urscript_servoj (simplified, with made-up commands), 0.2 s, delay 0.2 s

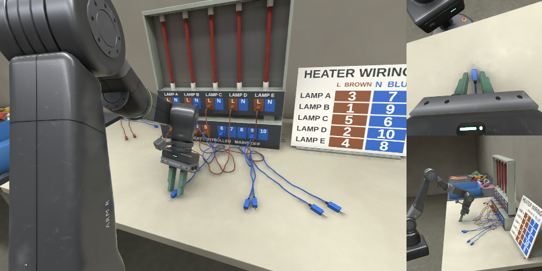R joints 2 39 79 12 85 -155, 498 -32 20, -37 21 -91, 50 87 0, 27. Torso joints 322. Base. Camera 45 -176 430, 89 8 -45, 5 -99 -9
servoj([0.0299, 0.6818, 1.3745, 0.2020, 1.4770, -2.7107])
rq_move(192)
set_torso([0.322])
set_base([0.000, 0.000, 0.0000])

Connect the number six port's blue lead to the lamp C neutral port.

servoj([0.0286, 0.6829, 1.3779, 0.2020, 1.4727, -2.7105])
rq_move(255)
set_base([0.000, 0.000, -0.0001])
